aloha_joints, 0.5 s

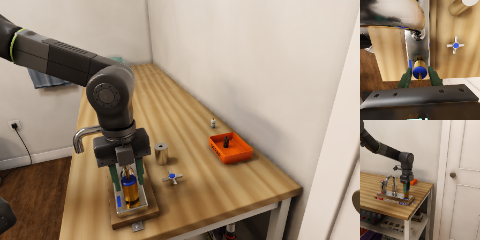R joints 58 40 72 0 67 70, 303 -503 909, 0 0 -100, 79 -61 0, 43. Torso joints 378. Camera 22 -834 1262, 76 49 -44, 52 -85 -5
[1.005, 0.703, 1.265, 0.003, 1.169, 1.218, 0.39, 0.378]

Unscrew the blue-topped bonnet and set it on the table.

[1.004, 0.704, 1.265, 0.000, 1.172, 2.000, 0.03, 0.378]
